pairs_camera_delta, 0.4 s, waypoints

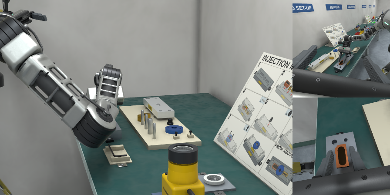R -149 44 1582, -20 49 85, 96 -7 27, 38. L -411 -258 1701, 75 22 -62, -63 51 -59, 110. Base. Camera 471, 0 -97 -24

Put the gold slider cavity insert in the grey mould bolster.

R: position x=+30 y=-15 z=-4 rotation rx=-10.6 ry=-27.5 rz=-13.6 grip=+3 | L: position x=-1 y=+0 z=+0 | base forward=+0 left=+0 turn_left=+0.1
